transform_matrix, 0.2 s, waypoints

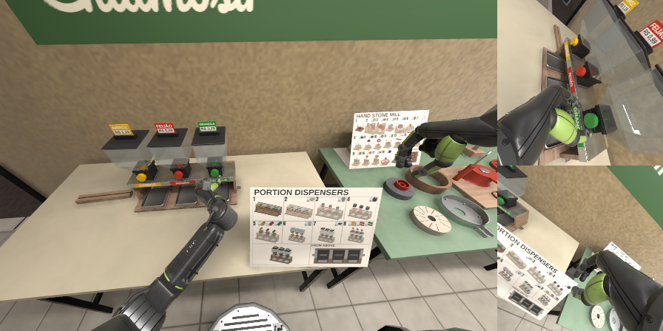R 329 -378 430, 0 0 -100, 100 0 0, 16, tips 15 31 124, 24 62 125, 6 62 125, -10 40 66, -21 39 60. L 568 102 178, 96 -22 -19, -14 -93 33, 30, tips 15 -16 125, 15 -78 125, 6 -43 74, -10 -40 66, -22 -39 60. Base. Head -5 43. Camera 104 -10 676, 73 -6 -68, -9 -100 0
right matrix: 0.005 1.000 0.002 0.329 1.000 -0.005 0.004 -0.378 0.004 0.002 -1.000 0.430; gripper: 0.016; thumb: 0.015 0.031 0.124; index: 0.024 0.062 0.125; middle: 0.006 0.062 0.125; ring: -0.010 0.040 0.066; little: -0.021 0.039 0.060
left matrix: 0.248 -0.144 0.958 0.568 0.290 -0.933 -0.215 0.102 0.924 0.331 -0.189 0.178; gripper: 0.030; thumb: 0.015 -0.016 0.125; index: 0.015 -0.078 0.125; middle: 0.006 -0.043 0.074; ring: -0.010 -0.040 0.066; little: -0.022 -0.039 0.060
base: 0.000 0.000 0.000
head: -0.086 0.751

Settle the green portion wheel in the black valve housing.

right matrix: 0.005 1.000 0.002 0.329 1.000 -0.005 0.003 -0.378 0.003 0.002 -1.000 0.430; thumb: 0.015 0.032 0.124; ring: -0.010 0.040 0.065
left matrix: 0.252 -0.152 0.956 0.581 0.295 -0.929 -0.225 0.098 0.922 0.338 -0.189 0.176; little: -0.021 -0.039 0.059
